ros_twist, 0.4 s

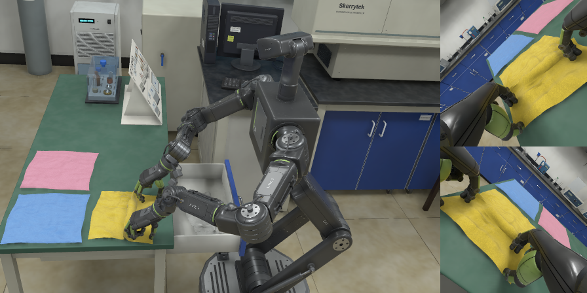R 487 56 817, -1 0 -100, 100 9 -1, 40, tips 15 19 124, 23 75 125, 6 74 125, -10 40 66, -21 39 60. L 512 251 817, 0 0 -100, -99 17 0, 40, tips 15 -19 125, 23 -74 126, 6 -74 126, -10 -40 66, -21 -39 59. Base. Camera 494 1369 1918, -16 -82 -55, -99 13 9

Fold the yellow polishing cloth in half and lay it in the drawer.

right_twist: {linear: {x: -0.001, y: -0.001, z: -0.011}, angular: {x: 0.00, y: 0.00, z: 0.00}}
right_gripper: {position: 0.040}
right_thumb: {thumb_x: 0.000, thumb_y: 0.000, thumb_z: 0.000}
right_index: {index_x: 0.000, index_y: 0.000, index_z: 0.000}
right_middle: {middle_x: 0.000, middle_y: 0.000, middle_z: 0.000}
right_ring: {ring_x: 0.000, ring_y: 0.000, ring_z: 0.000}
right_little: {little_x: 0.000, little_y: 0.000, little_z: 0.000}
left_twist: {linear: {x: -0.002, y: 0.000, z: -0.010}, angular: {x: 0.00, y: 0.00, z: 0.00}}
left_gripper: {position: 0.041}
left_thumb: {thumb_x: 0.000, thumb_y: 0.000, thumb_z: 0.000}
left_index: {index_x: 0.000, index_y: 0.000, index_z: 0.000}
left_middle: {middle_x: 0.000, middle_y: 0.000, middle_z: 0.000}
left_ring: {ring_x: 0.000, ring_y: 0.000, ring_z: 0.000}
left_little: {little_x: 0.000, little_y: 0.000, little_z: 0.000}
cmd_vel: {linear: {x: 0.000, y: 0.000}, angular: {z: 0.000}}
